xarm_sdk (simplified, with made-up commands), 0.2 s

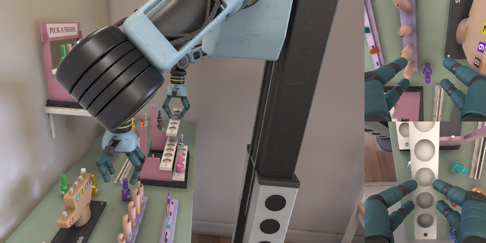R 211 -296 142, -1 7 -100, 100 -1 -1, 21, tips 19 -19 129, 19 18 129, -19 25 131, -19 -25 131. L 310 129 120, 0 0 -100, 100 0 0, 50, tips 19 33 131, 19 -34 131, -19 -33 131, -19 33 131. Base. Camera 127 685 511, 5 -93 -37, -100 -8 6
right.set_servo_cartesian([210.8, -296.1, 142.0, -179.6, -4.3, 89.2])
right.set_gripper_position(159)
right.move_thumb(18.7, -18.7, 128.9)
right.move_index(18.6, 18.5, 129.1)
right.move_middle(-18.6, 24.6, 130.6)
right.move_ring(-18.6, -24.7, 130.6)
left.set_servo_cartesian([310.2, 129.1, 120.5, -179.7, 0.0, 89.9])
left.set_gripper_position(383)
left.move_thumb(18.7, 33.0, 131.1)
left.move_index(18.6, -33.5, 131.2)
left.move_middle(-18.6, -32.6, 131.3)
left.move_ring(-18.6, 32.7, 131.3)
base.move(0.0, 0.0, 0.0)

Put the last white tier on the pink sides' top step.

right.set_servo_cartesian([195.1, -216.9, 138.1, -181.6, -5.3, 85.4])
right.set_gripper_position(46)
right.move_thumb(18.7, -10.2, 126.0)
right.move_index(18.6, 3.5, 123.1)
right.move_middle(-18.6, 3.6, 123.5)
right.move_ring(-18.6, -3.1, 123.1)
left.set_servo_cartesian([310.3, 129.0, 120.4, -179.7, 0.0, 89.9])
left.set_gripper_position(379)
left.move_thumb(18.7, 33.2, 131.0)
left.move_middle(-18.6, -32.6, 131.2)
left.move_ring(-18.6, 33.0, 131.4)
base.move(-0.1, -0.1, 0.0)
